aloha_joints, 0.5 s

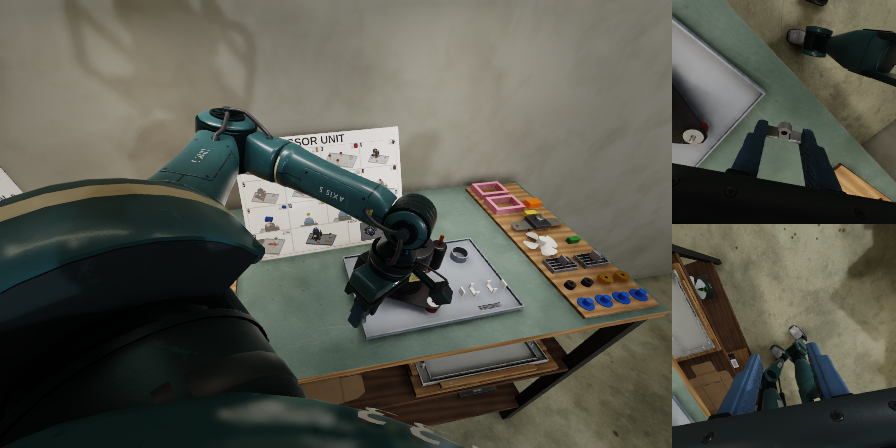R joints 114 74 -99 119 -77 100 80, 366 -329 278, -1 0 -100, -57 -82 1, 48. L joints 81 58 -98 126 -92 91 -20, 300 231 108, -23 11 -97, -97 -2 23, 35. Torso joints 478. Base. Head 48 41. Camera 85 63 554, 50 56 -66, 75 -67 0
[1.422, 1.004, -1.713, 2.207, -1.613, 1.587, -0.348, 0.32, 1.992, 1.299, -1.725, 2.071, -1.347, 1.744, 1.393, 0.43, 0.478, 0.000, 0.000, 0.000, 0.843, 0.721]

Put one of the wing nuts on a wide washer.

[1.474, 0.660, -1.743, 1.853, -1.784, 1.644, -0.479, 0.00, 1.991, 1.300, -1.726, 2.071, -1.347, 1.742, 1.393, 0.43, 0.479, 0.000, 0.000, 0.000, 0.842, 0.721]
